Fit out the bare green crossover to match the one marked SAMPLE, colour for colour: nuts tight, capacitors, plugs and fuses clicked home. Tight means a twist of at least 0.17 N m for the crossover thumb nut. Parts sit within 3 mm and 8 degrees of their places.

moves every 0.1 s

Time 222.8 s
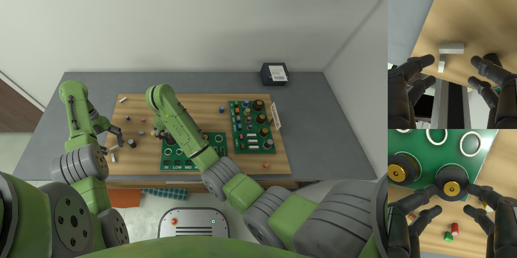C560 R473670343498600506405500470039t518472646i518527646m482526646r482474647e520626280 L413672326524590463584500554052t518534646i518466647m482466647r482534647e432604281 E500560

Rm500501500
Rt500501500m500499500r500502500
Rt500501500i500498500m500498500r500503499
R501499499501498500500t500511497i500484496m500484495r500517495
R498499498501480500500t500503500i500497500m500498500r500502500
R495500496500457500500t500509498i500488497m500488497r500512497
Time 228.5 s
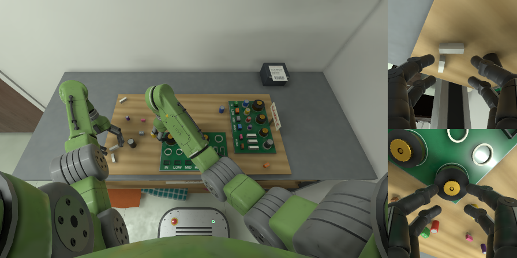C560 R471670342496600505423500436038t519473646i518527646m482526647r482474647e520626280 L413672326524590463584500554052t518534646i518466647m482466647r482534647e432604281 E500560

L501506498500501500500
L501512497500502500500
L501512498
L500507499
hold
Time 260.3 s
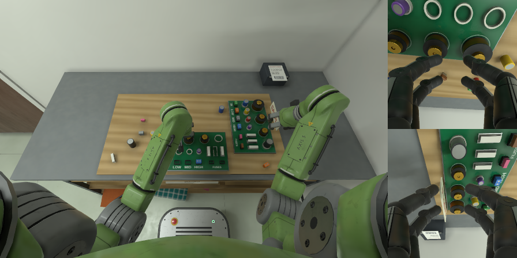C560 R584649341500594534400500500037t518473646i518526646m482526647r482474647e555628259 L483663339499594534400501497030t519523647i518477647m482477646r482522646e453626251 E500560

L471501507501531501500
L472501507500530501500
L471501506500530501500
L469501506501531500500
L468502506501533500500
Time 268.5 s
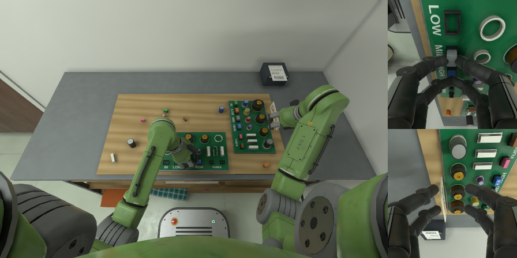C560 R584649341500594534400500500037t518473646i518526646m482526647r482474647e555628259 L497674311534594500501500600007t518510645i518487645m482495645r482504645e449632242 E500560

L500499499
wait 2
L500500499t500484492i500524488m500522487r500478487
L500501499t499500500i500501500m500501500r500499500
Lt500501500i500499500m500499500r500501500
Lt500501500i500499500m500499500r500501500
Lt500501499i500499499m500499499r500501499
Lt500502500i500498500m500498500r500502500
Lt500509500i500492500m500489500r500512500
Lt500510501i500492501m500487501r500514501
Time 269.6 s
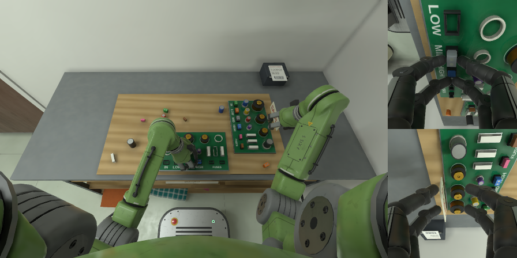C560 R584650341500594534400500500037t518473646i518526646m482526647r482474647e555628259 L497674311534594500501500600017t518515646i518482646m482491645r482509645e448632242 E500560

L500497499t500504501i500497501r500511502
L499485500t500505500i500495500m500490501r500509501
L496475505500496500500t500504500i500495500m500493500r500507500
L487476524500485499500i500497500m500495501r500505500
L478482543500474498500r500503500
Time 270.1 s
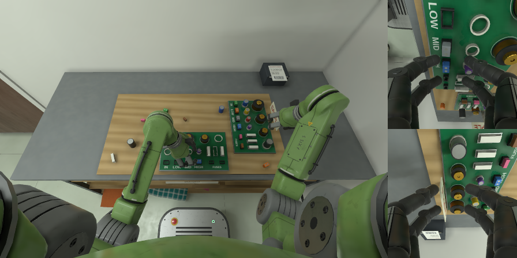C560 R584649341500594534400500500037t518473646i518526646m482526647r482474647e555628259 L495666317534594503491500600035t518525646i518474646m482476646r482524646e450629245 E500560

L473488552501469497500
L471493553501467497500
Re500499500 L470497553502466498500e502504524
L470499553503466499500
L470501553503466499500
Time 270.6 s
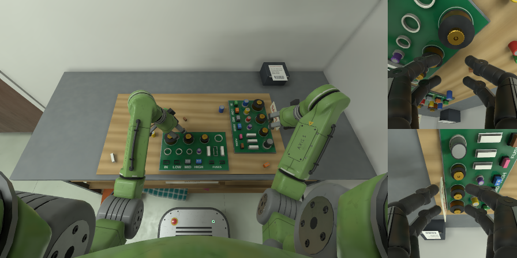C560 R584649341500594534400500500037t518473646i518526646m482526647r482474647e555627258 L479662346530592525436501576035t518525646i518474647m482475647r482525646e451629258 E500560

L470503552503467499500
L472507548503469499500
L476509542504472499500
L482512530503479500500
L488512519503487501500
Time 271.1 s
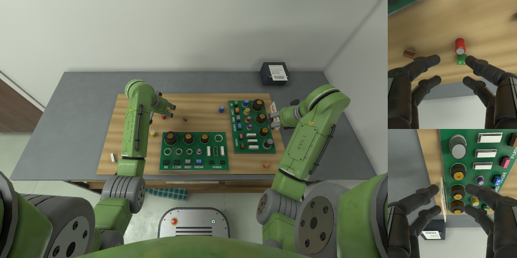C560 R584649341500594534400500500037t518473646i518526646m482526647r482474647e555627258 L465667370515591540406501534035t518525646i518474647m482475647r482525646e451628271 E500560

L494507508502494501500
hold
L500500499
hold
hold
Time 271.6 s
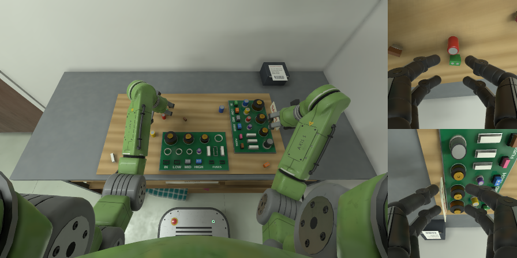C560 R584649341500594534400500500037t518473646i518526646m482526647r482474647e555627258 L464668373512590542404500529035t518525646i518474647m482475647r482525646e451629272 E500560

L500501499m500501499
L499507499t500496500i500505500m500506499r500495500
L499514498m500505500
L499513498t500496500i500505500m500504500
L499508499t500496500i500505500m500504500r500495500
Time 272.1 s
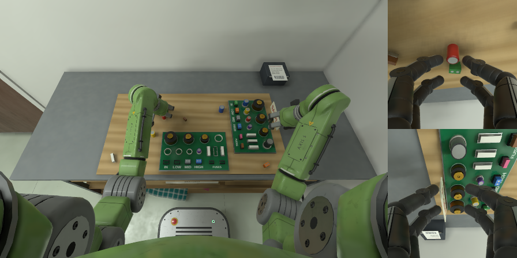C560 R584649341500594534400500500037t518473646i518526646m482526647r482474647e555627258 L464673373512590542404500529026t518521646i518479647m482480646r482521646e451630271 E500560

L499504499t500496500i500505500m500505500r500495500
L500501499t500496500i500505500
Lt500496500i500505500m500505500r500495500
Lt500496500i500505500m500505500r500495500
Lt500501500i500501500m500505500
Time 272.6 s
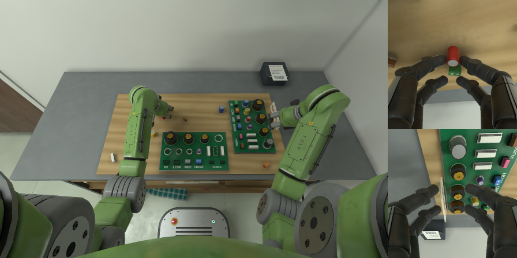C560 R584649341500594534400500500037t518473646i518526646m482526647r482474647e555627258 L464674373512590542404499529016t518516647i518484647m482487647r482514646e451630271 E500560

Lm500505500r500495500
Li500500499m500505500r500495500
Lm500505500r500495500
Lm500505500r500495500
Lm500505500r500495500
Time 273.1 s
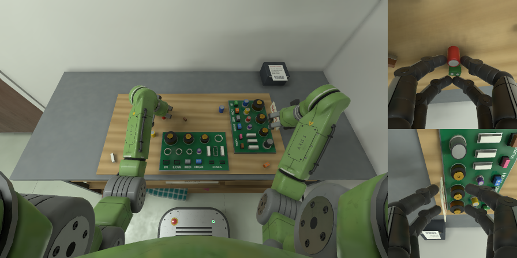C560 R584649341500594534400500500037t518473646i518526646m482526647r482474647e555627258 L464674373512590542404499529019t518518647i518484646m482493647r482507647e451630270 E500560

Lt500488496i500518493m500516492r500484492
L500497499t500475489i500534482m500532479r500468479
L500493499500499500500t500468481i500543470m500541465r500459466
L502484496500496500500i500542471m500540467
L505477490500492500500t500469482r500460468
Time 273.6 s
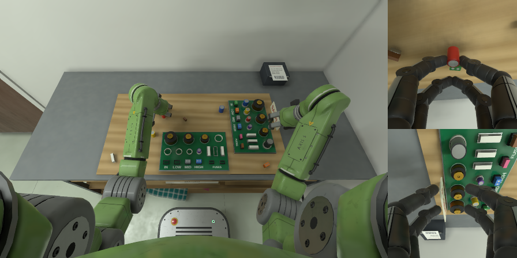C560 R584649341500594534400500500037t518473646i518526646m482526647r482474647e555627258 L464669372510590542403499525012t518514645i518487646m482496645r482505645e452629270 E500560

L513475478500483500500
L521478467500474500500i500543470
L524484462500469500500
L524490461500468500500
L524494461500468500500
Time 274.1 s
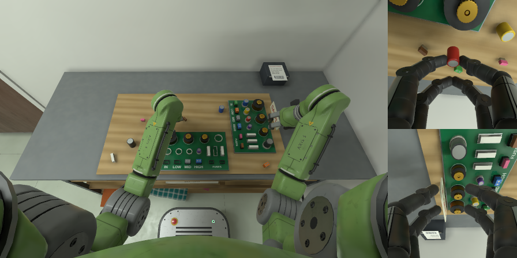C560 R584649341500594534400500500037t518473646i518526646m482526647r482474647e555627259 L475660354488590543403499474012t518514645i518487646m482496645r482505645e455628260 E500560

L524497461499468499500
L525500459499467499500
L527502457499466500500
L527506456499466500500e513489503
Re501503502 L525510459499468500500
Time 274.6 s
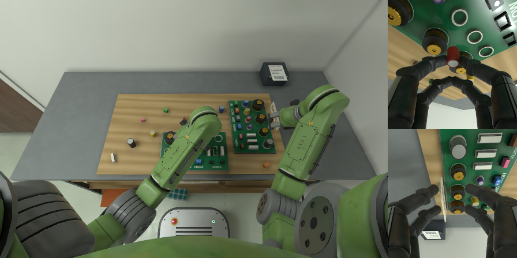C560 R584649341500594534400500500037t518473646i518526646m482526647r482474647e555627258 L488662331466590528437500423012t518514645i518487646m482496645r482505645e459623256 E500560

L517516473499478500500
L508520486499489500500
L501514494
hold
hold
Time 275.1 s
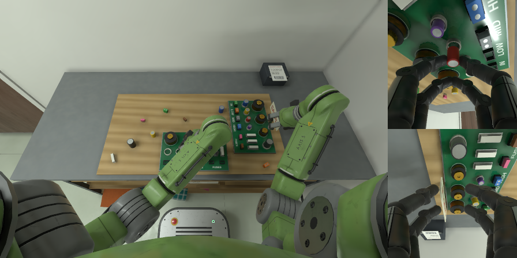C560 R584650341500594534400500500037t518473646i518526646m482526647r482474647e555628259 L492669325462590522449500414012t518514645i518487646m482496645r482505645e462622257 E500560

hold
L499503499
L499507500
L499508500
L499507499
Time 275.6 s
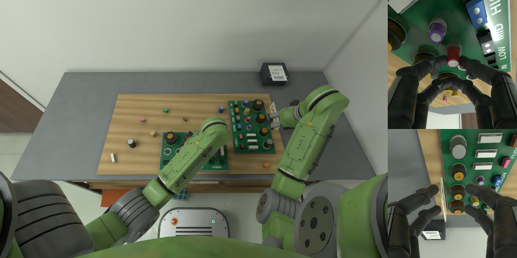C560 R584650341500594534400500500037t518473646i518526646m482526647r482474647e555628259 L491671325462590522449499414012t518515645i518487645m482496645r482505645e462623257 E500560

L498507499
L497510498
L497511499500499500500
L497510499
L497510499
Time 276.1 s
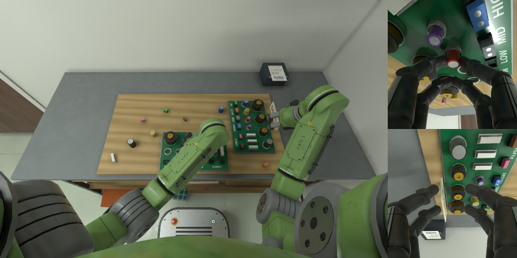C560 R584650341500594534400500500037t518473646i518526646m482526647r482474647e555628260 L491673326463590522450500414012t518514645i518487645m482496645r482505645e461624257 E500560

L497509499
L498505499
L499502499
L500500499
L500498499
L500498499
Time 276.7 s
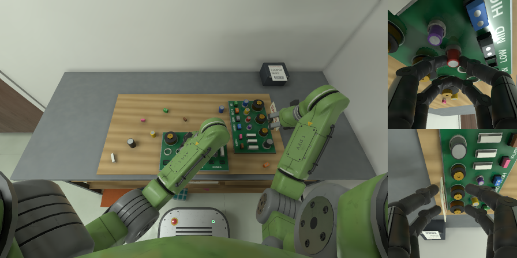C560 R584649341500594534400500500037t518473646i518526646m482526647r482474647e555628259 L491673325462590521450499414012t518515645i518487645m482496645r482505645e461623257 E500560

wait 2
L500500499t500484493i500524489m500523487r500477487
L500501499t500501500i500501500m500501500r500499500
Li500499500m500499500r500501500
Lt500501500i500499500m500499500r500501500
Lt500501499i500499499m500499499r500501499
Lt500502499i500498499m500498499r500502499
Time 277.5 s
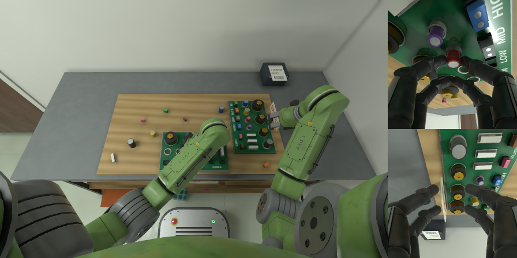C560 R584650341500594534400500500037t518473646i518526646m482526647r482474647e555628259 L491673325462590522450500414018t518518645i518484646m482493646r482508646e462623257 E500560

Lt500509500i500491500m500488500r500512500
Lt500510501i500491501m500485501r500515501
Lt500506501i500494501m500487501
L498500499t500500501
Lt500497500m500497500r500503500
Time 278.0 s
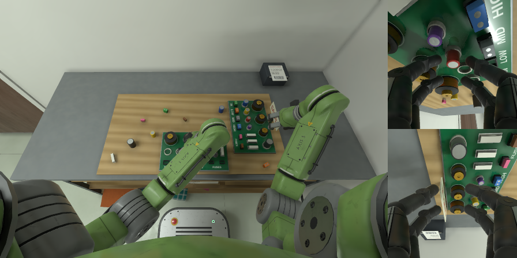C560 R584649341500594534400500500037t518473646i518526646m482526647r482474647e555628259 L491673325462590522450499414034t518526646i518476646m482478647r482522647e461623257 E500560

Lm500498500
hold
hold
L500487499i500502499m500503499r500497499
L498475503t500495499i500509498m500510498r500491498
L488475520500499500500t500499500i500503499m500503499r500497499
